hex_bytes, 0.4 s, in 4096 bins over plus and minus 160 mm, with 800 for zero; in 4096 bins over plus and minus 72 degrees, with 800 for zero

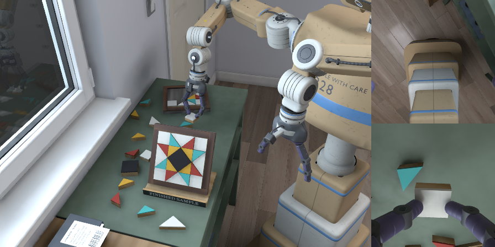R 5 815 1152, -13 98 -17, 79 0 -62, 23, tips 0 -19 146, 0 21 147. L 243 656 688, 0 100 0, -66 0 75, 126, tips 0 75 146, 0 -74 147. Base. Camera 1730, -2 60 80, 100 3 0

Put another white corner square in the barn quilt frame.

C535157058648069D0EEA800800800800800800800800800800800800000800800800800800800800800800
